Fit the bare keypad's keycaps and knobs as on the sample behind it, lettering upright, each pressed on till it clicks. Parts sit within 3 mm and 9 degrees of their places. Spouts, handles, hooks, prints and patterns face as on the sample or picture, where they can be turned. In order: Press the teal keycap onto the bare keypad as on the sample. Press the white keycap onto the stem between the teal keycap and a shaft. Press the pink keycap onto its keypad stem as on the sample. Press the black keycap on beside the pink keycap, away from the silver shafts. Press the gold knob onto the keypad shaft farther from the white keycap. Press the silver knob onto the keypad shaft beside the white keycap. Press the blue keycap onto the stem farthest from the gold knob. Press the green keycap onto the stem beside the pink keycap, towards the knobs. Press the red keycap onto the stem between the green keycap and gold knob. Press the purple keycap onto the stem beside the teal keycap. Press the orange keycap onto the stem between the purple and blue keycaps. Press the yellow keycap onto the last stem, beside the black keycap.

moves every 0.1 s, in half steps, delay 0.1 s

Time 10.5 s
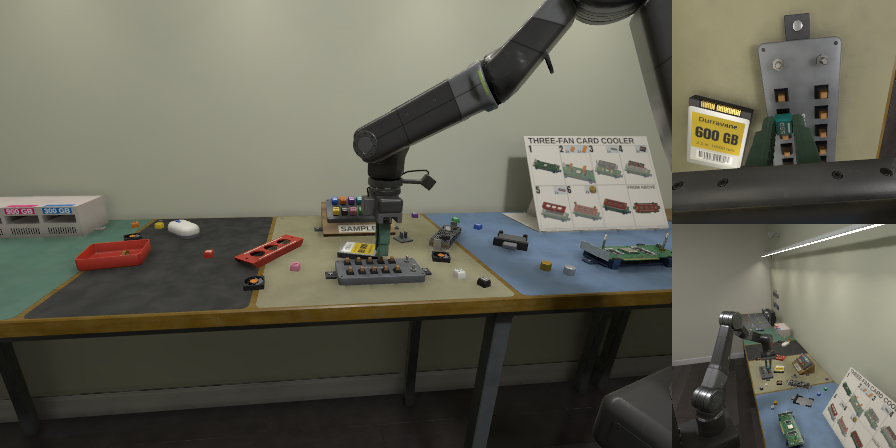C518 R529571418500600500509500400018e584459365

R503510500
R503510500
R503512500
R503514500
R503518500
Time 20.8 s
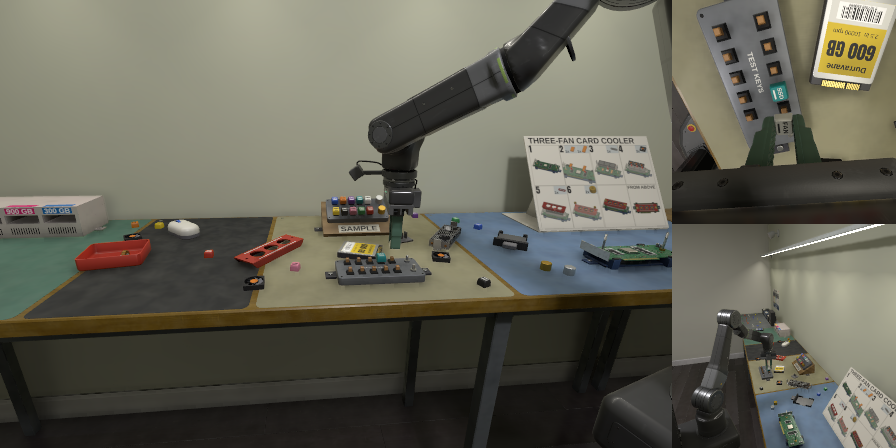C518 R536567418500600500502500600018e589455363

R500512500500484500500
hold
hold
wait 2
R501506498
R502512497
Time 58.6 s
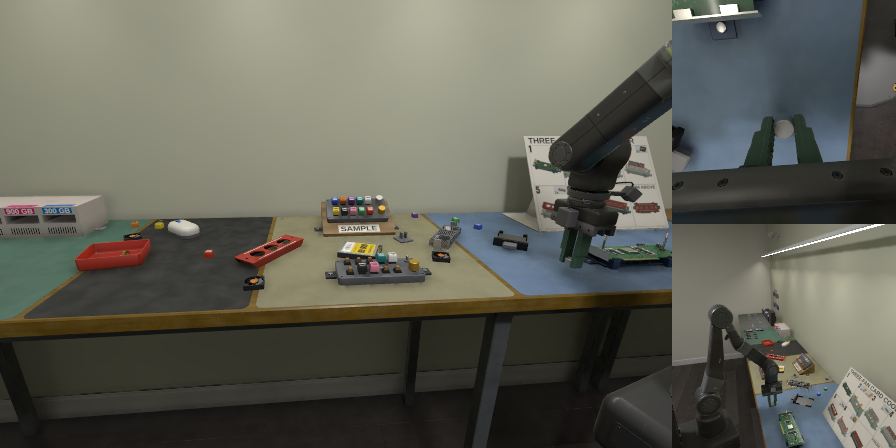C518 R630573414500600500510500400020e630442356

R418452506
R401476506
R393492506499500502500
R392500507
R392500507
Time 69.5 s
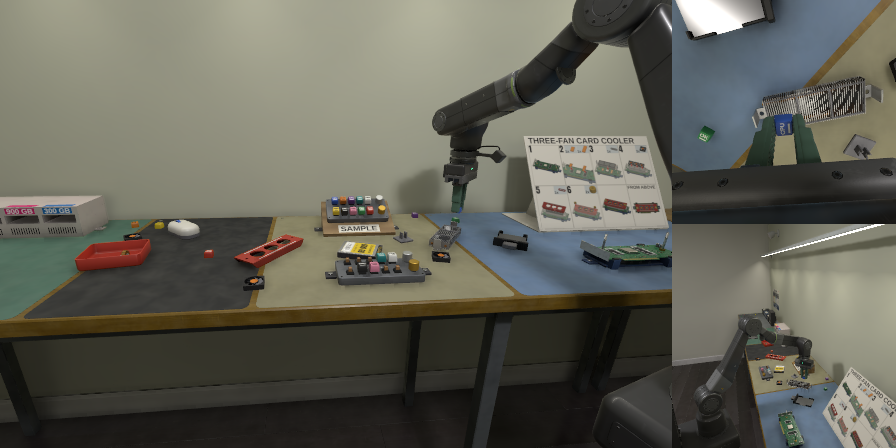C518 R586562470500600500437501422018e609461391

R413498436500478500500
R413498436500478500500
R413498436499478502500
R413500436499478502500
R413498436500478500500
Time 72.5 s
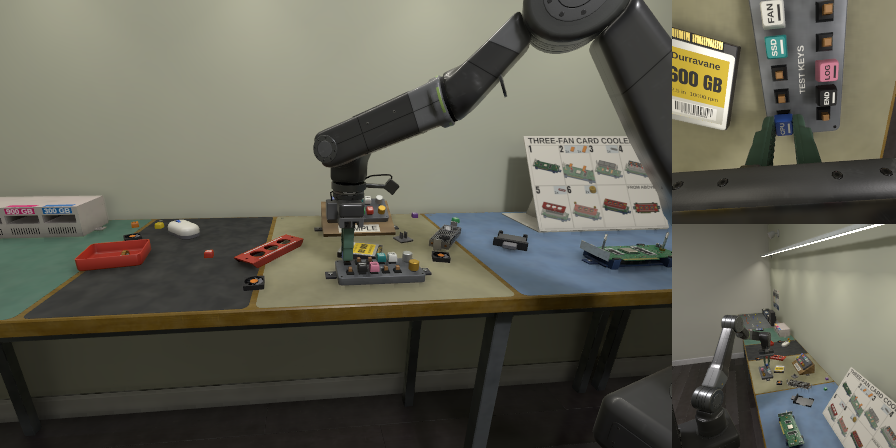C518 R511572416500600500509500400018e573467365

R501520498
R501520498
R500518500
R500514500500500500500
hold
hold
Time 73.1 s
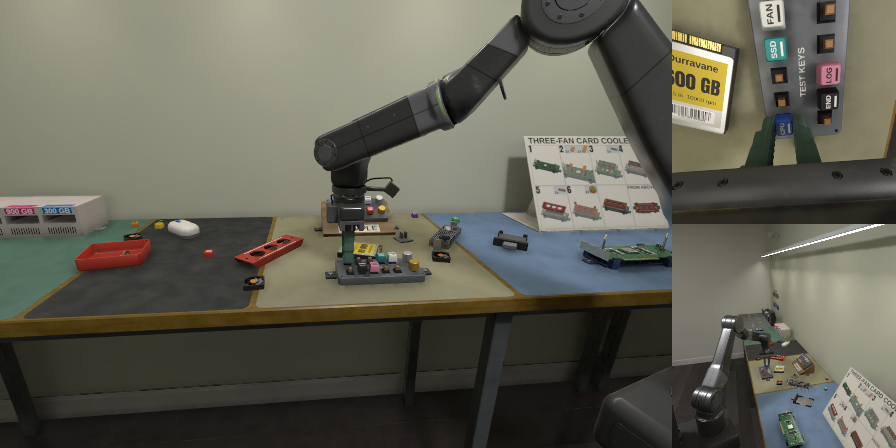C518 R511574416500600500509500400018e572468366

R500506500
R501500498500500500510
R501498498
hold
hold
hold
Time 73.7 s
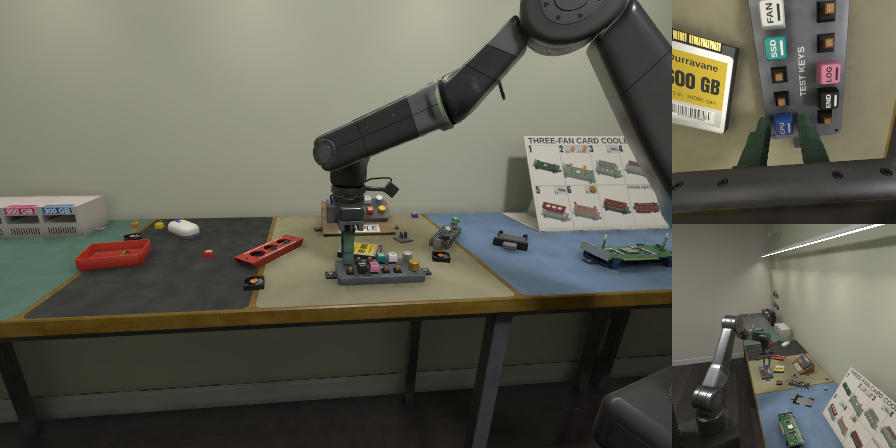C518 R511574416500600500509500400028e572468366

hold
hold
hold
R503498500
R504498501
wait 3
R501484498
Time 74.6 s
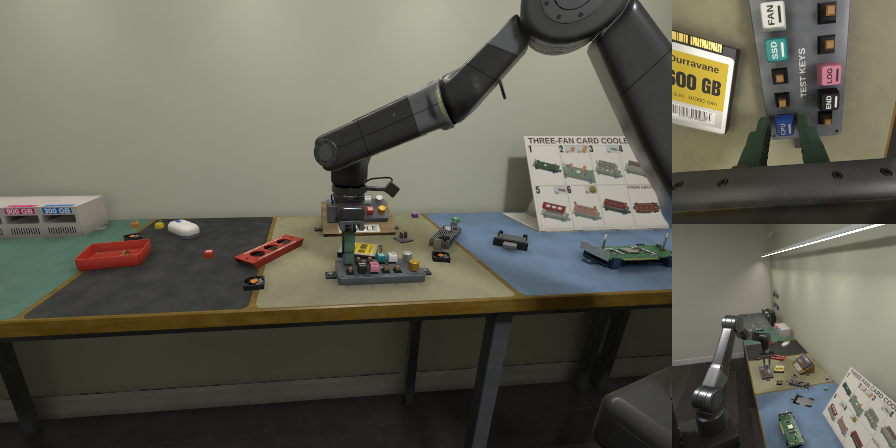C518 R511574417500600500509500400028e573468366

R504468501
R518450513
R535442530500498500506
R555454551
R569478566500498500500
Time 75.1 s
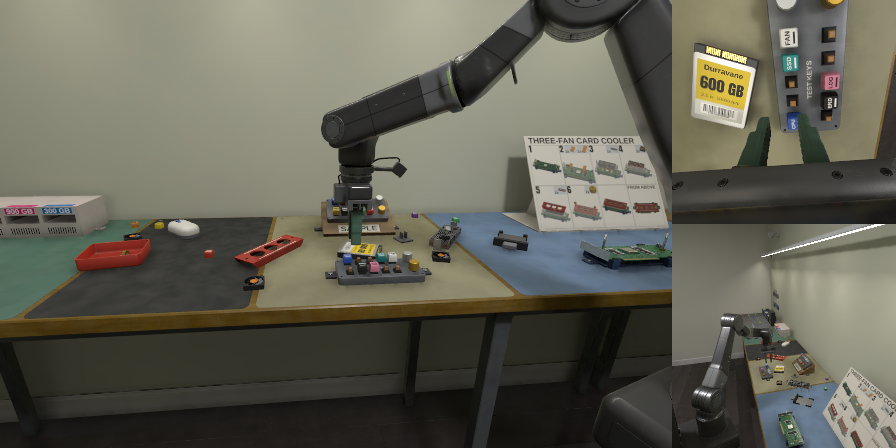C518 R516563421500600500509500400028e577464366

R577492574500498500500
R579496575500498500500
R579498572500498500500
R579498572501498498500
R579498572501496498500
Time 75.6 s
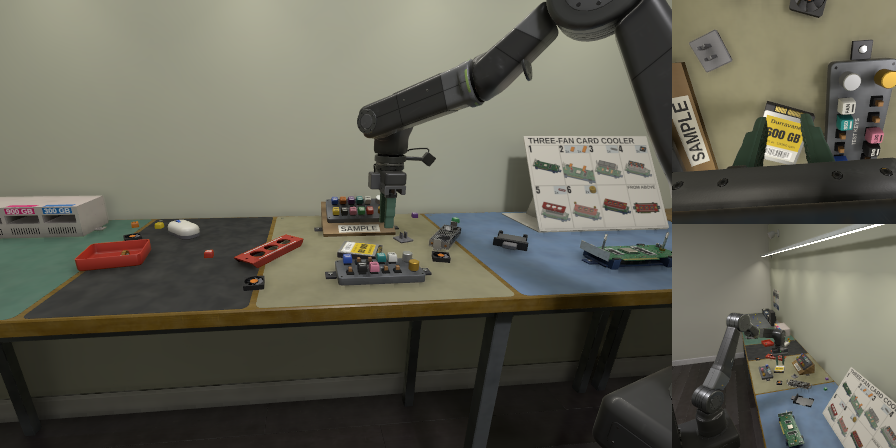C518 R537562442500600499511499401034e587462375

R579498572
R579500572502498501500
R579500572
R579498572500498500500
R577498574
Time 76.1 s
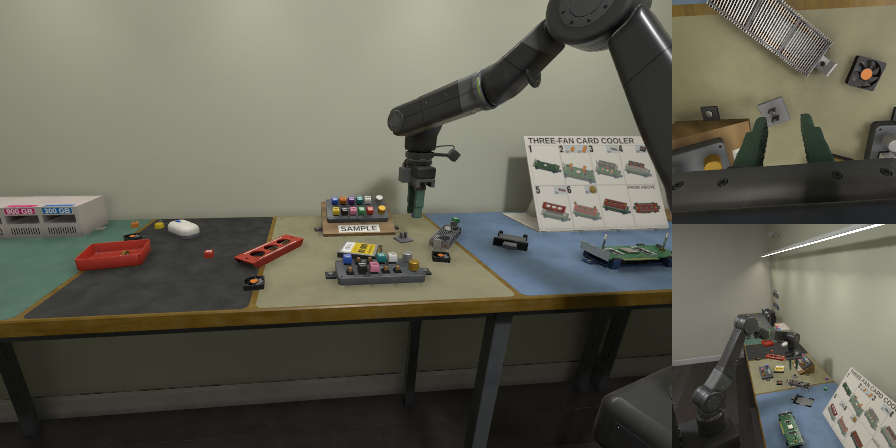C518 R558562462500600500514500401034e595463385

R577498574501498498500
R579498572501498498500
R579498572
R579500572500498500500
R576500573
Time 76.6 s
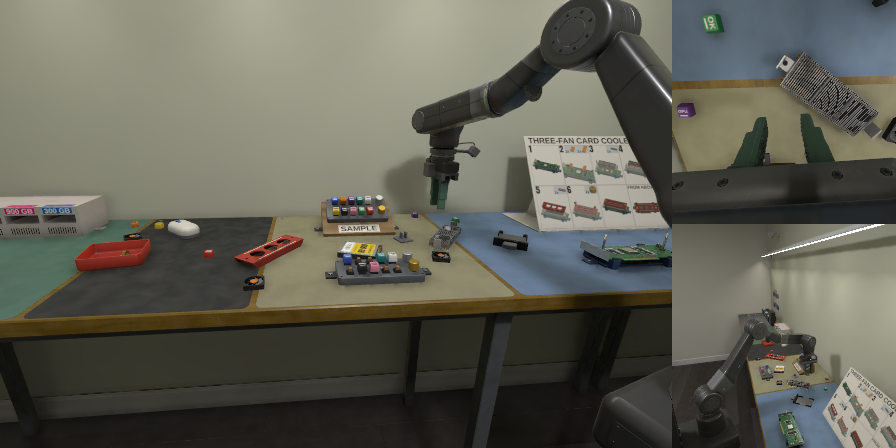C518 R579562483500600500515500401034e603469398

R574502572502498501500
R570512567503496500500
R563522559
R546534542500498500500
R530538526500498500500
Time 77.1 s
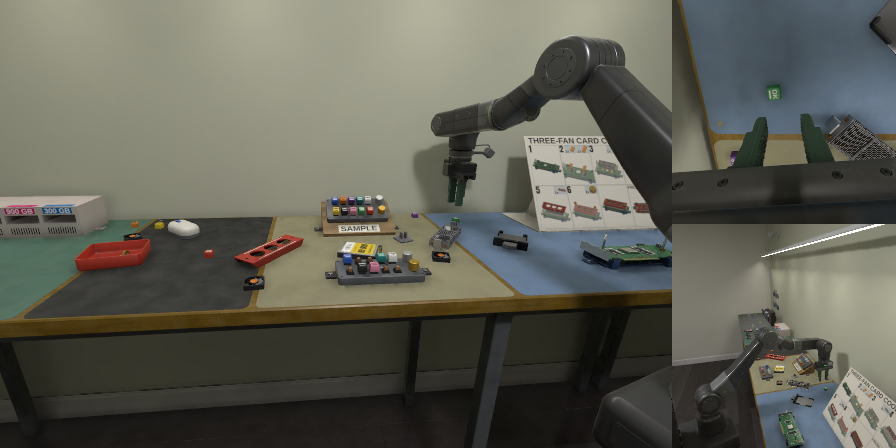C518 R598565501500600500518500402034e610480412

R514530512
R503520502
R501508498
R501502498
hold
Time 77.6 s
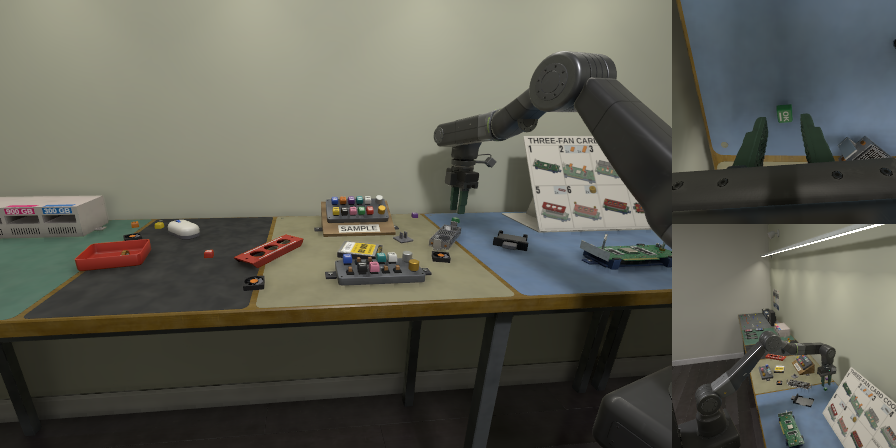C518 R601572504500600500519500402034e611485416

hold
hold
hold
R497498498
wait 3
R500510497
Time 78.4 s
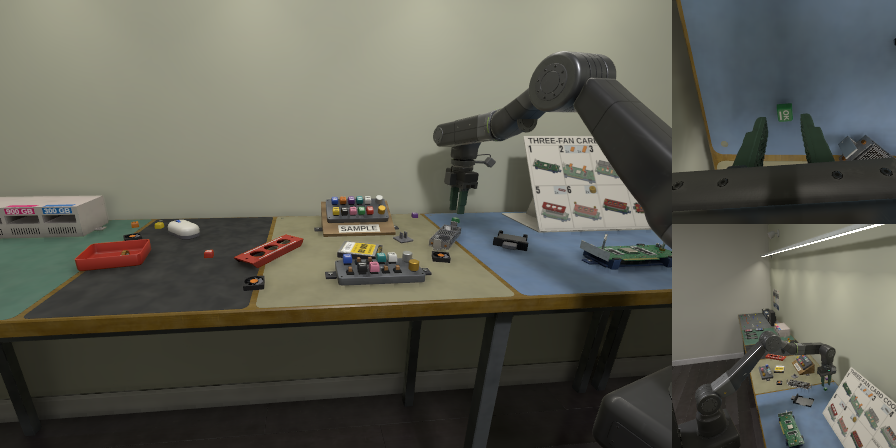C518 R601572504500600500518500402034e611485416

R500522497
R500528497500498500500
R500526497
R500520497
R500512497
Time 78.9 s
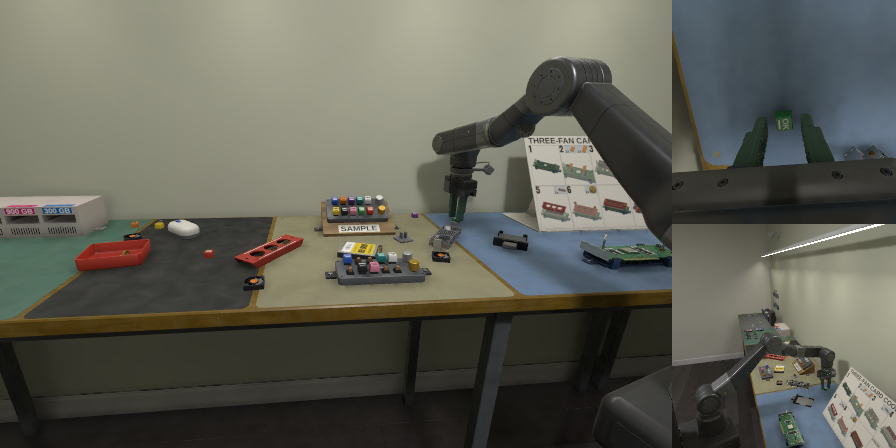C518 R601578504500600500519500402034e611487417

hold
hold
R501498498500500500478
hold
hold
hold
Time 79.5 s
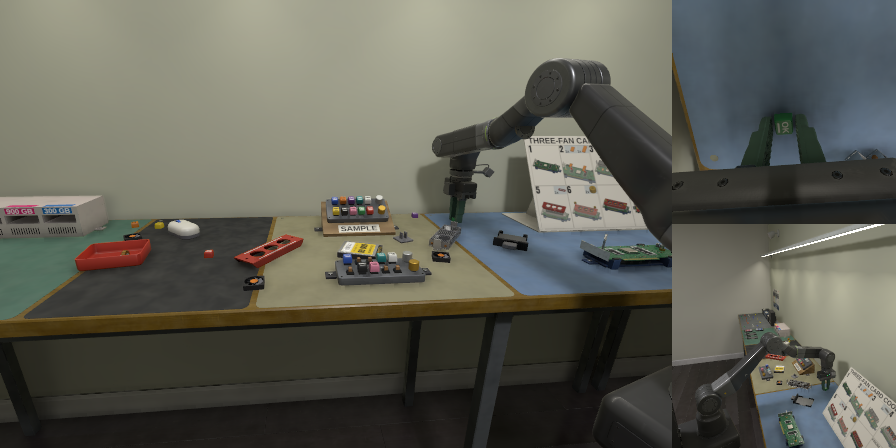C518 R601579504500600500519500402018e611487417

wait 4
R498484499
R498466499
R498450496500490500500
R497444493500480500500
R490446483500472500500
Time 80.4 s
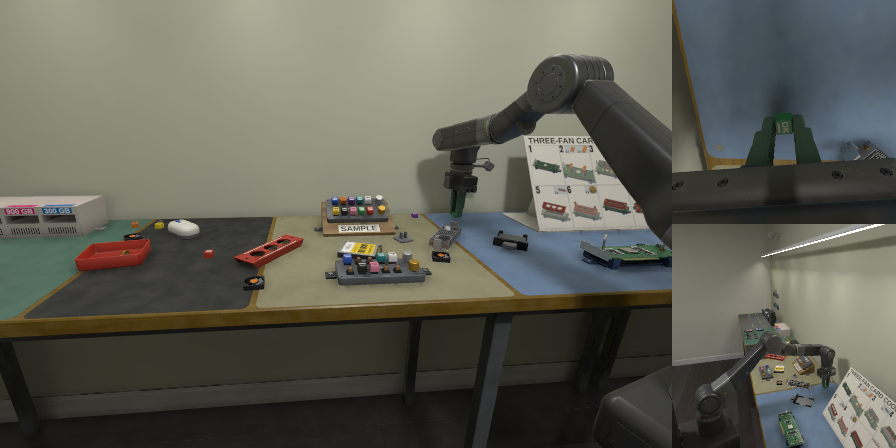C518 R600573503500600500522500403018e611485416

R482454473500466500500
R475466463500462500500
R471476458500462500500
R468486455500462500500
R469492454500462500500
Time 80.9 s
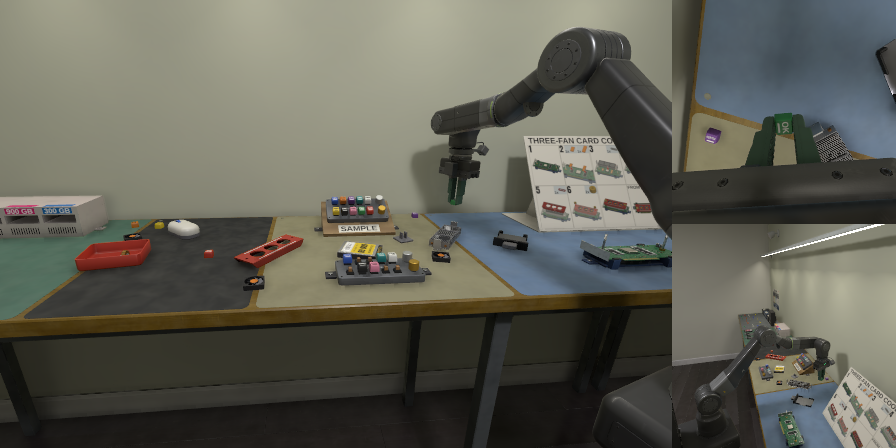C518 R595562496500600500552500415018e610476408

R469496454500462500500
R469498454500464500500
R466498454500464500500
R467498453500462500500
R469500454500462500500
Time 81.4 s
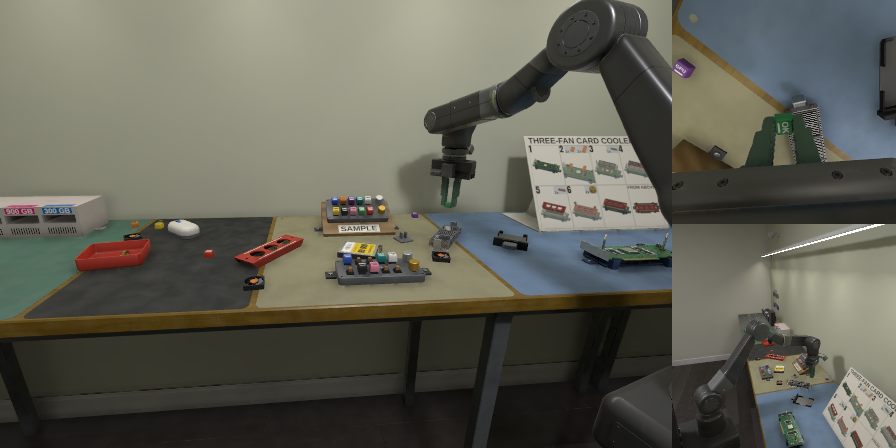C518 R586562484500600500579500438018e606469399

R469498454500462500500
R466498454499462502500
R469498454500464500500
R469498454500464500500
R467498453500462500500
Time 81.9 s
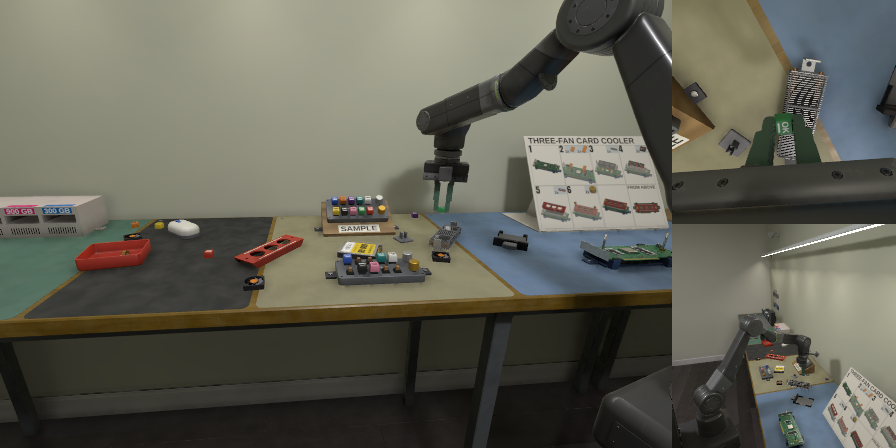C518 R577562471500600500596500471018e604463391

R467500453500462500500
R469498454500462500500
R469498454498462499500
R468498455500462500500
R468498455499464502500
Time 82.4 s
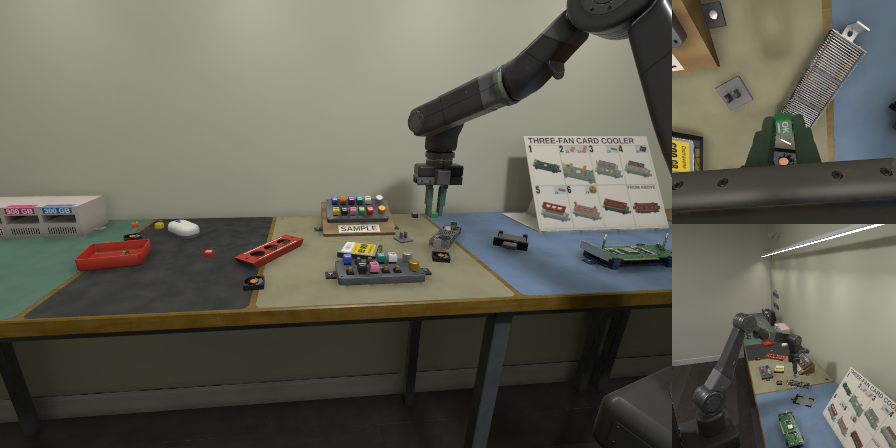C518 R568562459500600500600500507018e601459383

R469498454499464502500
R469500454500462500500
R469498454500462500500
R469498454500462500500
R469498454500462500500
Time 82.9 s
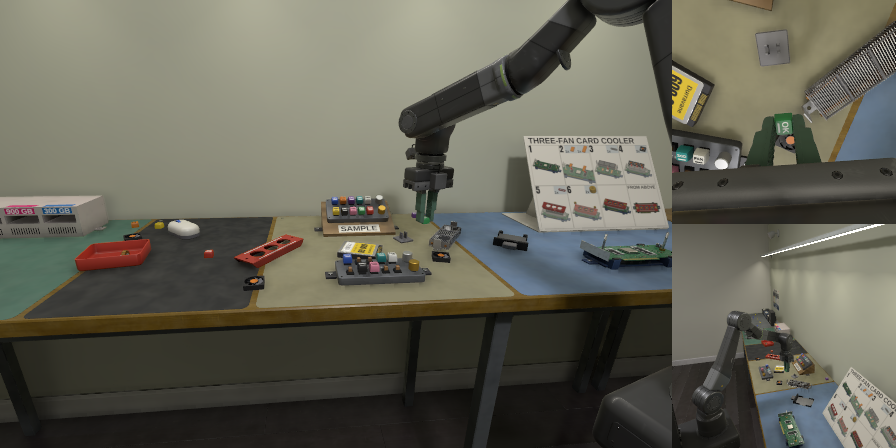C518 R559562446500600500591500542018e598456376

R469498454500464500500
R469498454499464502500
R469498454499462502500
R469498454500462500500
R469500454500462500500
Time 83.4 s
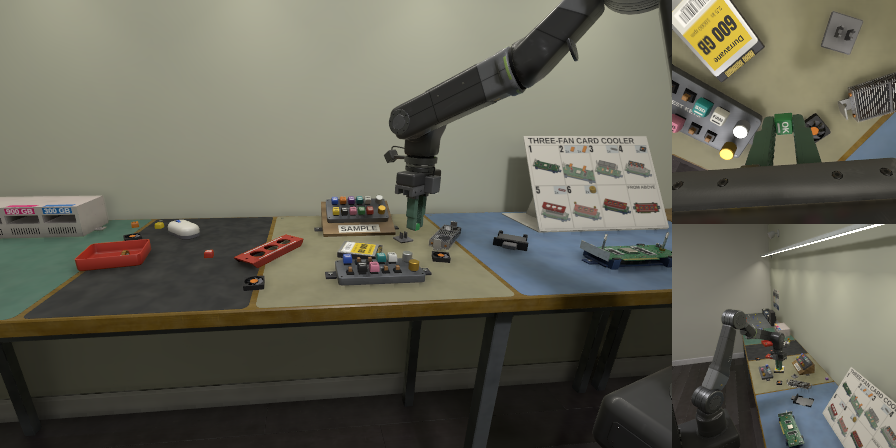C518 R550562434500600500570500571018e596454369

R469500454500462500500
R469498454500464500500
R471496455500464500500
R471498455499462502500
R469500454499462502500
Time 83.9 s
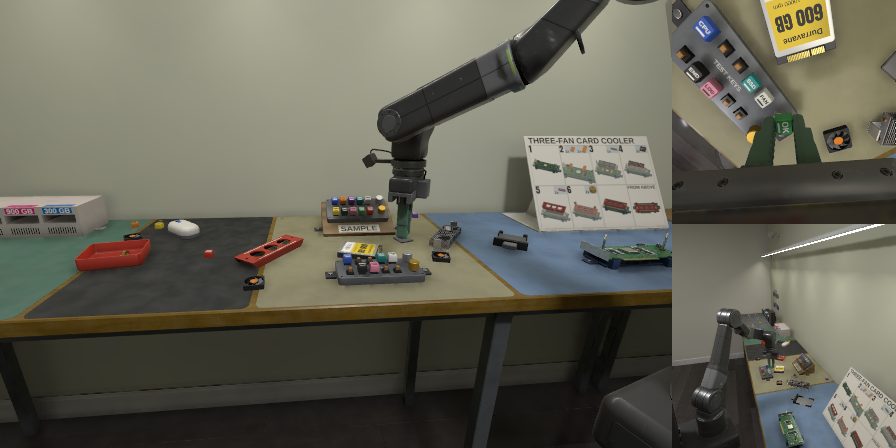C518 R540562421500600500541500591018e593453363

R469504454500462500500
R469510456500462500500
R473520462500464500500
R479526468500466500500
R488526479500472500500
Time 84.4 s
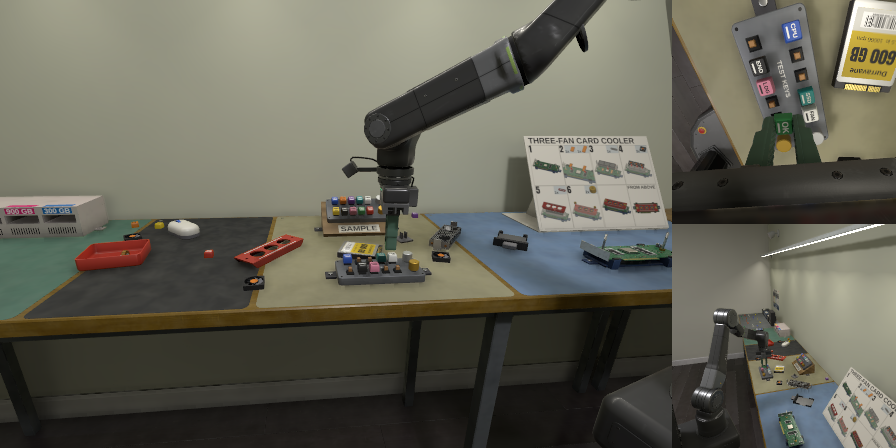C518 R532564410500600500505500600018e589454358

R499520492500482500500
R502510497
hold
hold
hold
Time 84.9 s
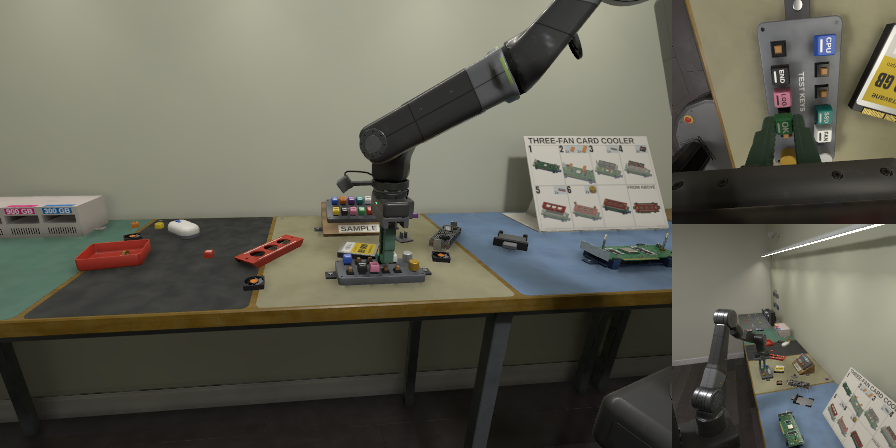C518 R530569407500600500491500600018e587455358

hold
hold
R504498501
hold
R504498501
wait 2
R503504500
R503512500
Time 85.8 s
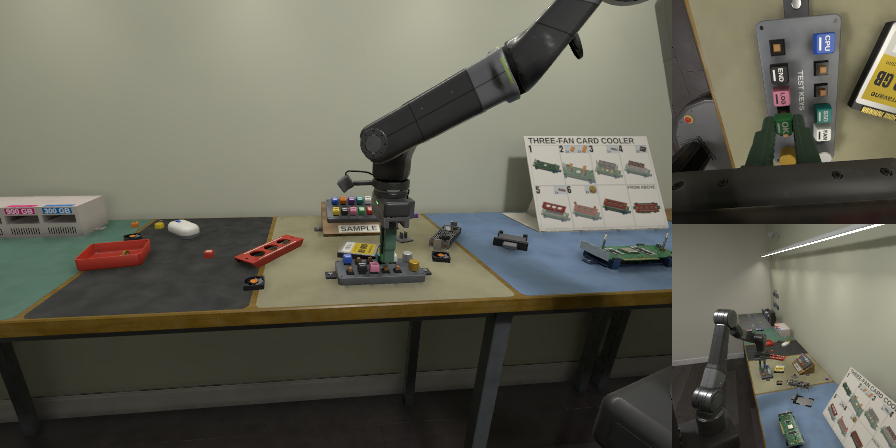C518 R530569407500600500491500600018e587455358

R503514500
R503510500
R503508500
R503510500
R503512500
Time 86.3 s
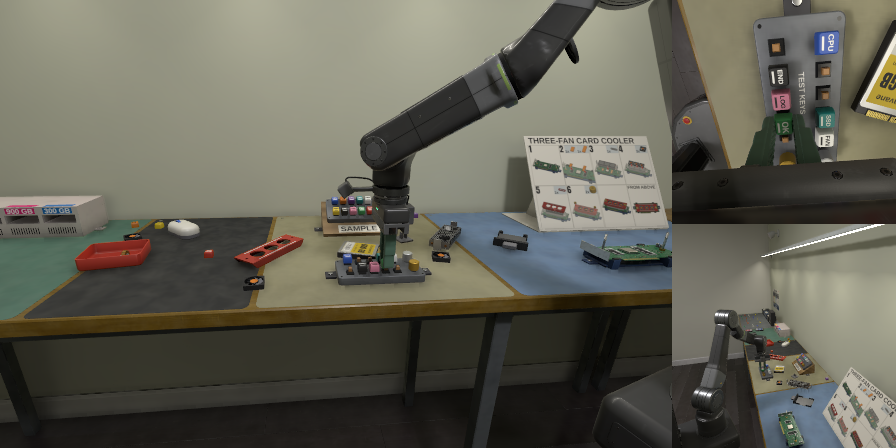C518 R530572407500600500491500600018e585456359

R503516500
R503520500
R503522500500500500500
hold
hold
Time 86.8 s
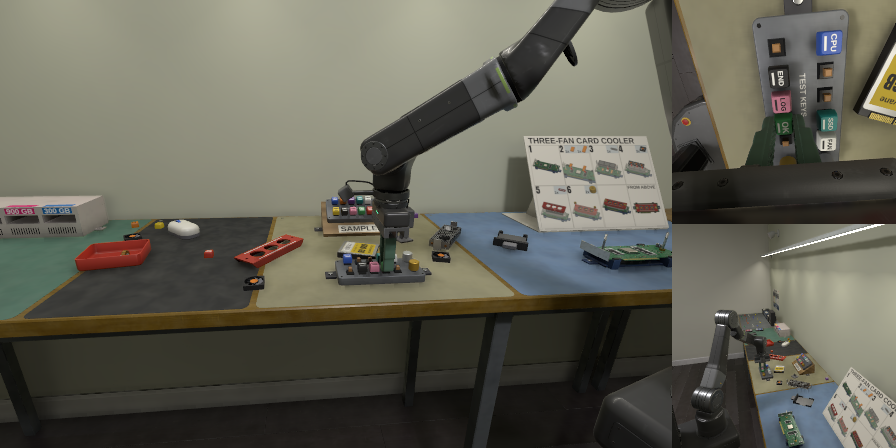C518 R530574407500600500491500600018e585457360

R503508500
R503500500500500500510
R503498500
hold
hold
hold
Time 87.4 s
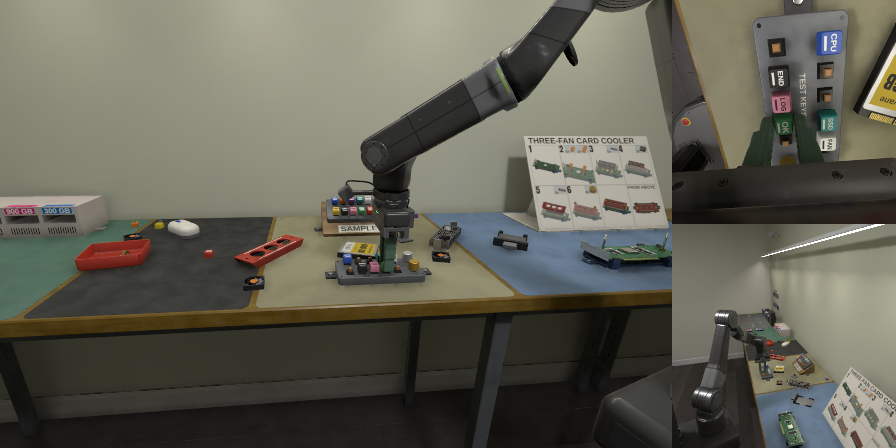C518 R530574407500600500491500600028e585457359

hold
R501494498500500500506
R503474500
R503452500
R504434498
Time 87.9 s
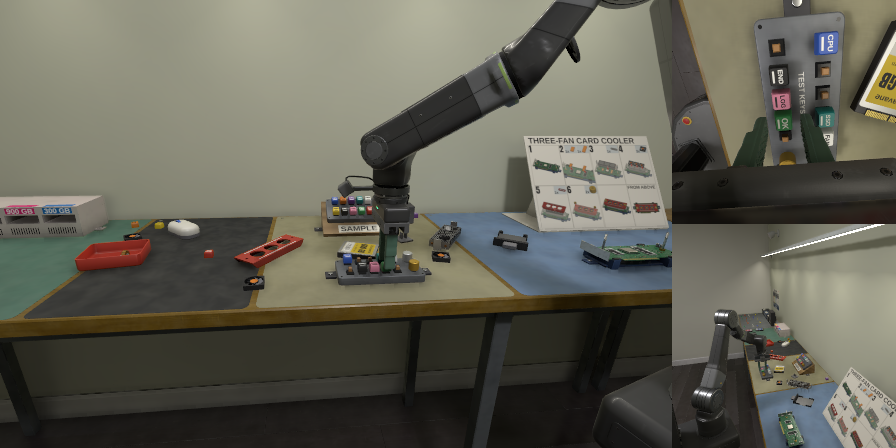C518 R530568407500600500491500600034e587455358

R501428498
R501432498
R503444500
R503466500
hold
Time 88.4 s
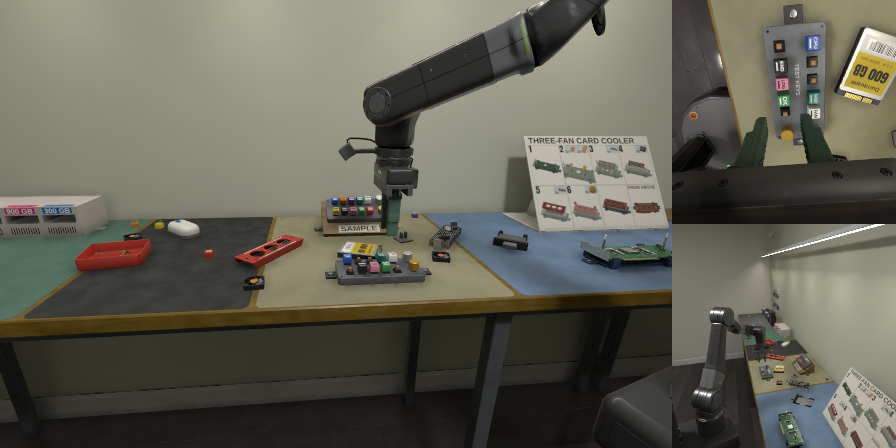C518 R531553407500600500491500600034e593451355

hold
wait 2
B500501500
B502506500
B506517500
B511530500
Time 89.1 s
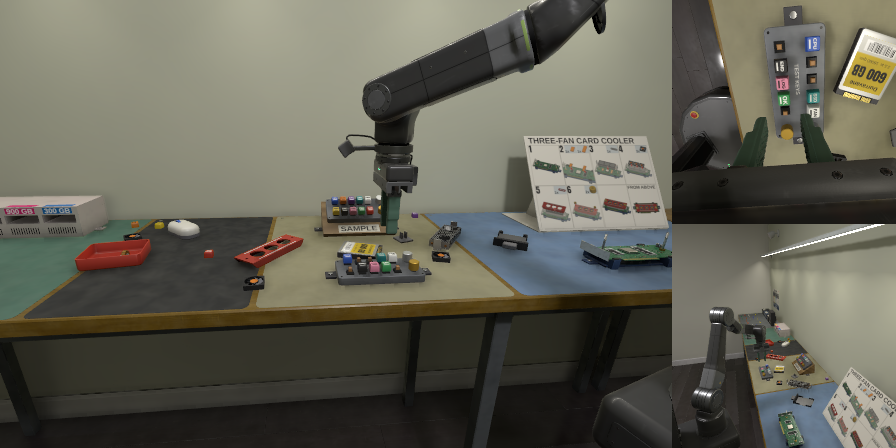C518 R530553407500600500491500600034e593451355

B514541500
B517549500
B519555500
B520558500
B520558500
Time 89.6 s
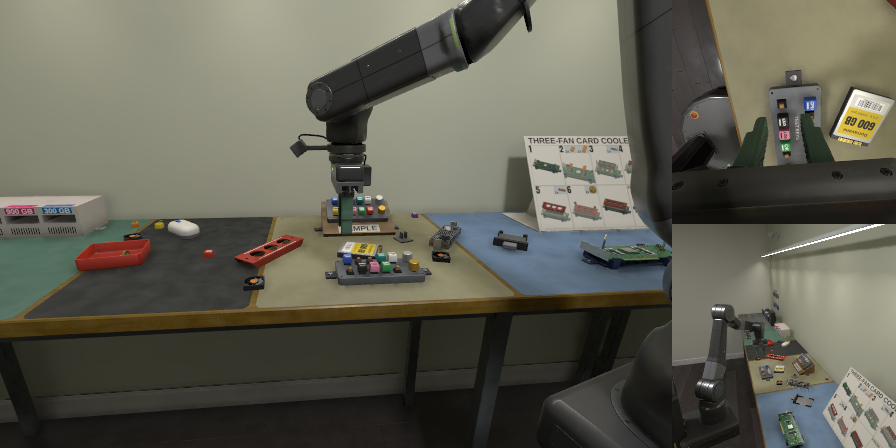C518 R505553406500600500491500600034e568451354

B520556500
B518551500
B515544500
B512534500
B508523500
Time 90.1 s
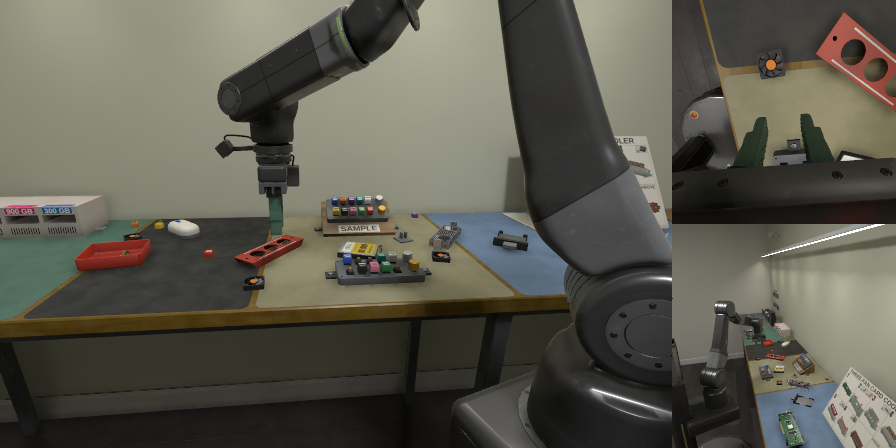C518 R474553405500600500491500600034e537451353

B504511500
hold
hold
hold
hold
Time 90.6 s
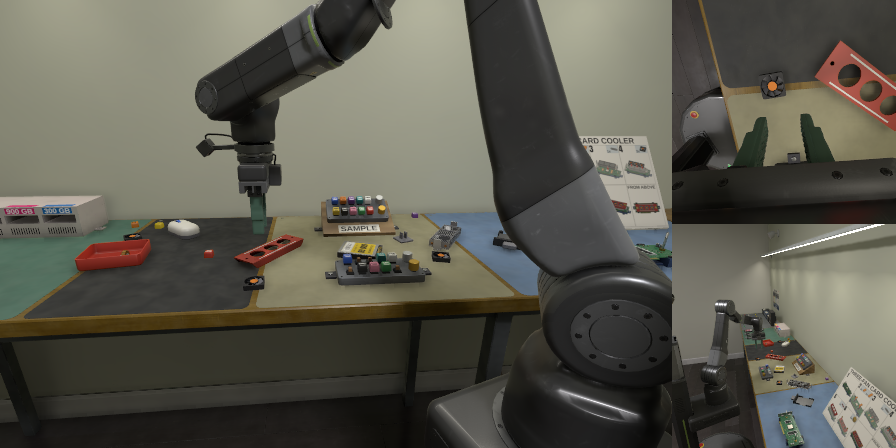C518 R468553405500600500491500600034e531451352

hold
hold
R493500507
R477504518
R459510534
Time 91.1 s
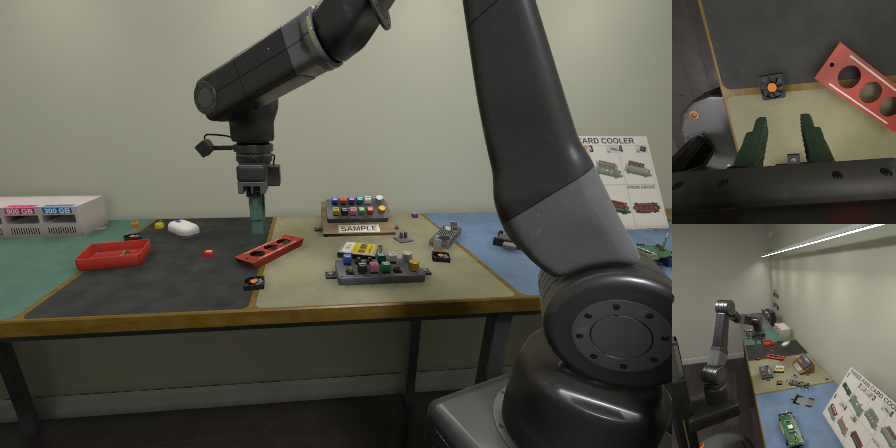C518 R467553405500600500491500600034e530451353

R441514549
R427516559
R422516562
R421518564
R422522562
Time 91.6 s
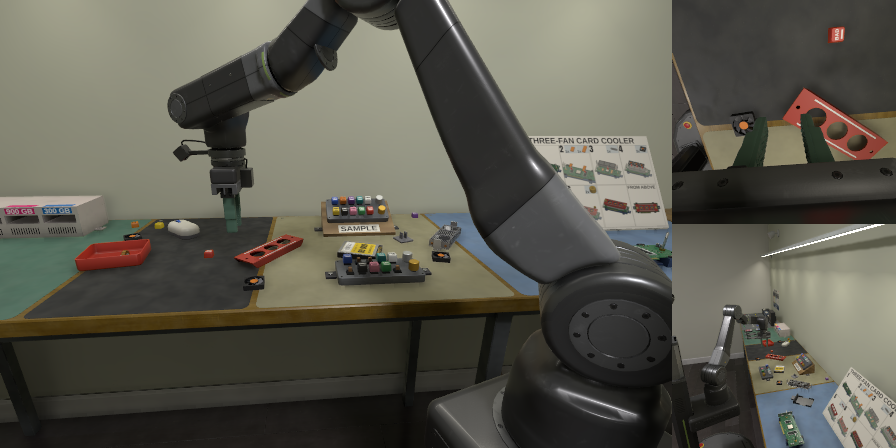C518 R449557419500600500491500600034e515463363

R429530555
R438538549
R456542535
R473542520
R489530509500502503500
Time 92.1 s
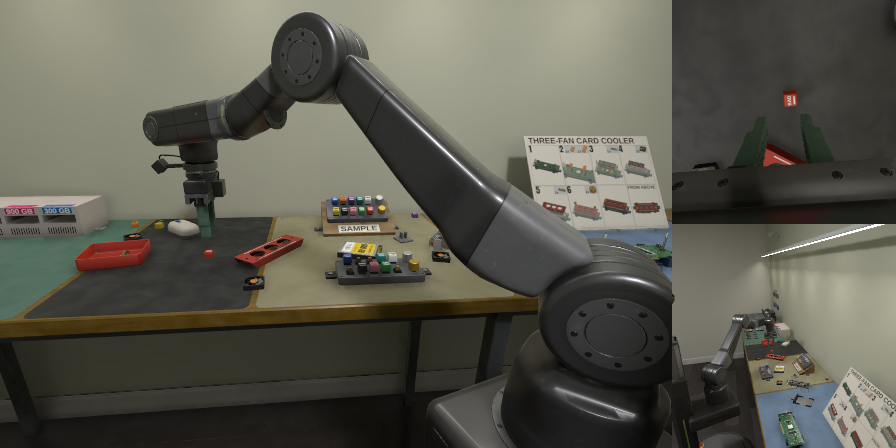C518 R431567433501600500491500600034e499485374

R498520503
R500508500
R501502498
hold
hold
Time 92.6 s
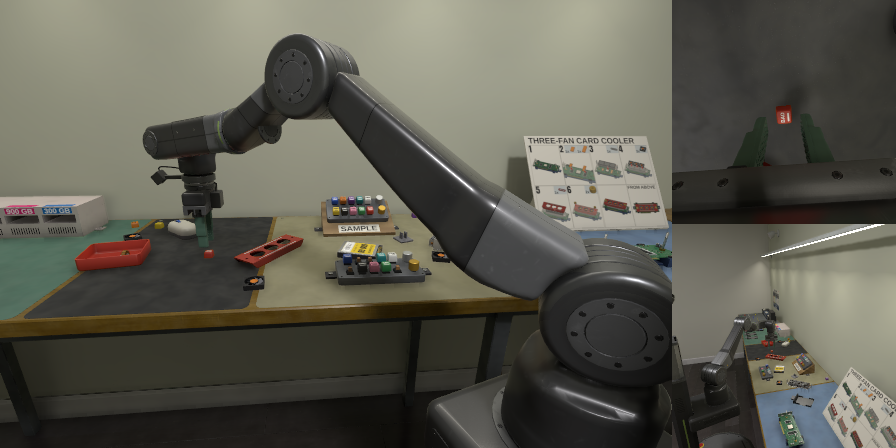C518 R429572435500600500492500600034e497488376

R503510500
R506522499
R506526499
R504524498
R503518500
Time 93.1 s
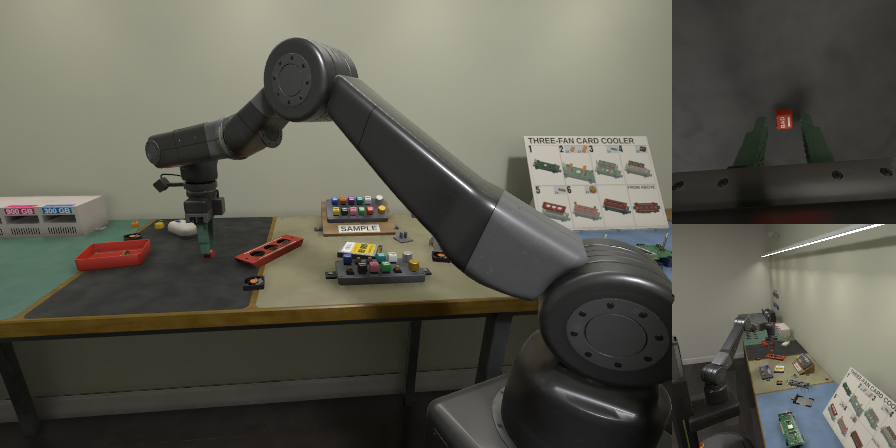C518 R430577435500600500492500600034e496489376

R503510500
R503504500
hold
R501498498500500500478
hold
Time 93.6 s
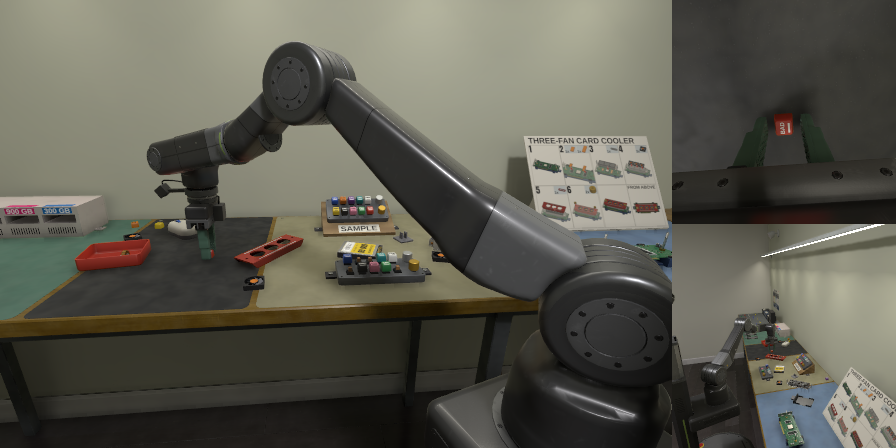C518 R430579435500600500492500600034e496490376

hold
R503498500
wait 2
R503484500
R503468500500502500500
R504452498500508500500
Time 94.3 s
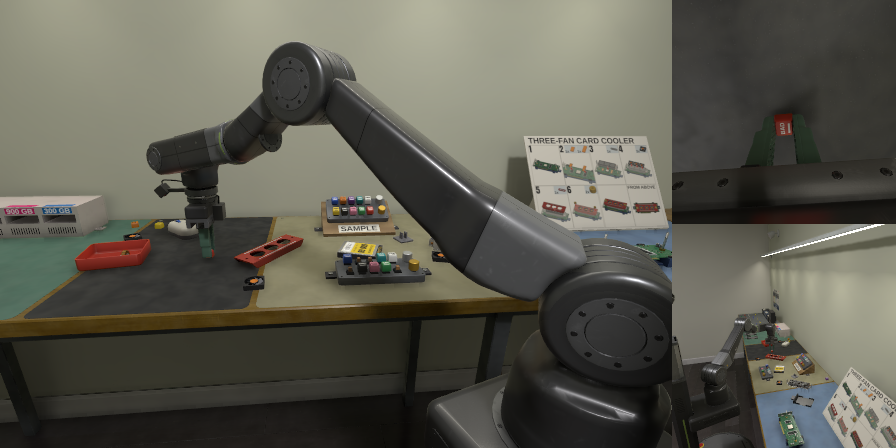C518 R430579435500600500492500600018e496490376

R507444497500518500500
R516448494500528500500
R525458493500534500500
R536466491500536500500
R542474488500538500500
